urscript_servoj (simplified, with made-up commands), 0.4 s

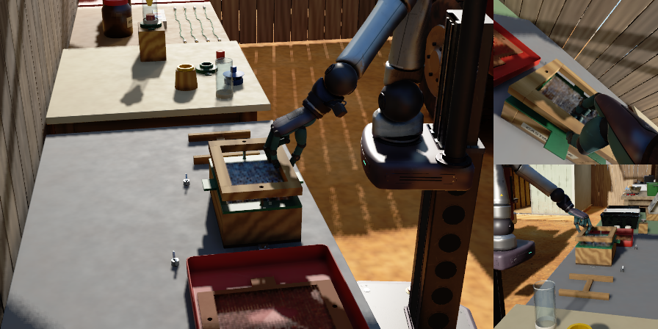R joints -103 5 -54 124 -52 27 79, 375 277 139, 10 1 -99, 97 22 10, 20, tips 16 30 124, 23 65 126, 6 65 125, -10 43 56, -22 42 51. Torso joints 600. Base. Camera 399 1802 870, 4 -90 -44, -100 -4 0
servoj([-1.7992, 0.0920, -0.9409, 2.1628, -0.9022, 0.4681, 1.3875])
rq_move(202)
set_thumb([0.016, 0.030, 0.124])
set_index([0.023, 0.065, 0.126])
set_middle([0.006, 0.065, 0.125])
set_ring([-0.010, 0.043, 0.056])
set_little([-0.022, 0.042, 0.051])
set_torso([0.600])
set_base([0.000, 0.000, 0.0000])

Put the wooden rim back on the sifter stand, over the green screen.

servoj([-1.6377, 0.1540, -0.7934, 2.2022, -1.0263, 0.3826, 1.5509])
rq_move(241)
set_thumb([0.018, 0.056, 0.115])
set_index([0.022, 0.049, 0.120])
set_middle([0.005, 0.049, 0.118])
set_ring([-0.011, 0.042, 0.056])
